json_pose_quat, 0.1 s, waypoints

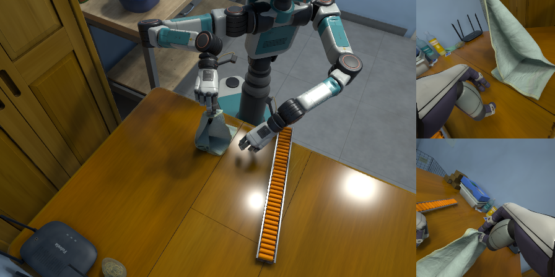R 485 -416 1002, 35 -11 -93, 88 -30 36, 0, tips 15 39 123, 24 52 120, 7 54 124, -8 29 64, -17 31 56. L 523 -279 806, -27 -16 -95, -39 92 -5, 36, tips 15 -22 122, 24 -73 123, 6 -73 122, -9 -31 78, -18 -33 70. Camera 1126 -614 1791, -55 16 -82, 27 96 0
{"right": {"position": [0.485, -0.416, 1.002], "rotation": [0.147, 0.797, 0.575, 0.111], "gripper": 0.000, "thumb": [0.015, 0.039, 0.123], "index": [0.024, 0.052, 0.120], "middle": [0.007, 0.054, 0.124], "ring": [-0.008, 0.029, 0.064], "little": [-0.017, 0.031, 0.056]}, "left": {"position": [0.523, -0.279, 0.806], "rotation": [0.149, 0.191, -0.969, 0.056], "gripper": 0.036, "thumb": [0.015, -0.022, 0.122], "index": [0.024, -0.073, 0.123], "middle": [0.006, -0.073, 0.122], "ring": [-0.009, -0.031, 0.078], "little": [-0.018, -0.033, 0.070]}}

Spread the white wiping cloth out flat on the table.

{"right": {"position": [0.488, -0.418, 1.037], "rotation": [0.134, 0.793, 0.586, 0.100], "thumb": [0.021, 0.078, 0.099], "index": [0.019, 0.033, 0.111], "middle": [0.004, 0.032, 0.111], "ring": [-0.008, 0.029, 0.063], "little": [-0.017, 0.031, 0.057]}, "left": {"position": [0.558, -0.271, 0.817], "rotation": [0.244, 0.281, -0.924, 0.091], "gripper": 0.037, "middle": [0.006, -0.073, 0.123], "little": [-0.017, -0.032, 0.071]}}
